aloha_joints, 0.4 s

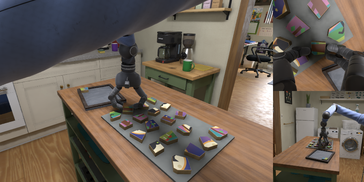R joints 114 26 -111 115 -71 16 42, 667 -44 33, -1 2 -100, -71 70 2, 46, tips 0 -35 159, 15 34 160, -15 34 161. Torso joints 581. Base. Camera 259 -584 403, 60 70 -39, 76 -65 0
[1.993, 0.451, -1.937, 2.005, -1.236, 0.279, 0.741, 0.30, 0.000, -0.035, 0.159, 0.015, 0.034, 0.160, -0.015, 0.034, 0.161, 0.581, 0.000, 0.000, 0.000]

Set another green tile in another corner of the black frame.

[1.990, 0.449, -1.951, 2.008, -1.221, 0.269, 0.744, 0.31, 0.000, -0.035, 0.159, 0.015, 0.034, 0.160, -0.015, 0.034, 0.160, 0.582, 0.000, 0.000, 0.000]
